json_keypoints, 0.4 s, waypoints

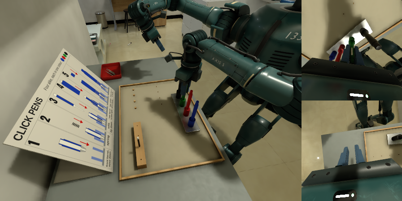R 334 -364 180, -51 14 -85, 29 96 -1, 20. L 398 -95 108, 1 0 -100, -96 -28 -1, 13. Base. Camera 737 210 503, -34 -61 -72, -85 52 -3
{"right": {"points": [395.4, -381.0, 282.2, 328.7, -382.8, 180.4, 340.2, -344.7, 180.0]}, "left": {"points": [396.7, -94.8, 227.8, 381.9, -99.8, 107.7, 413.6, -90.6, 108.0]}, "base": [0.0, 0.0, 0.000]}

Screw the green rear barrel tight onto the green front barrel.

{"left": {"points": [396.7, -95.1, 227.8, 377.5, -108.2, 107.7, 418.0, -82.3, 108.0]}}
